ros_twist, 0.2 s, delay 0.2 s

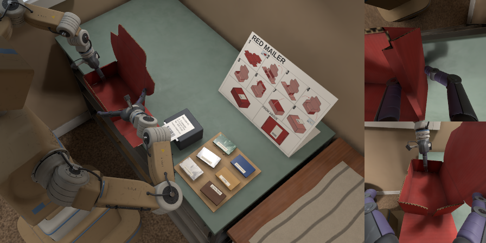R 407 -25 876, 21 90 -38, 97 -23 0, 126, tips 0 -101 127, 0 101 129. L 468 200 782, 12 -17 -98, 25 96 -14, 2, tips 0 4 142, 0 -15 144. Base. Camera -8 -754 1985, 39 37 -84, 69 -73 0

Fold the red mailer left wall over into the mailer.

right_twist: {linear: {x: 0.002, y: -0.055, z: -0.152}, angular: {x: 0.24, y: -0.06, z: -0.02}}
right_gripper: {position: 0.126}
right_thumb: {thumb_x: 0.000, thumb_y: 0.000, thumb_z: 0.000}
right_index: {index_x: 0.000, index_y: -0.008, index_z: 0.001}
left_twist: {linear: {x: 0.000, y: -0.002, z: 0.000}, angular: {x: 0.00, y: 0.00, z: 0.00}}
left_gripper: {position: 0.000}
left_thumb: {thumb_x: 0.000, thumb_y: 0.001, thumb_z: 0.007}
left_index: {index_x: 0.000, index_y: 0.000, index_z: 0.000}
cmd_vel: {linear: {x: 0.000, y: 0.000}, angular: {z: 0.00}}
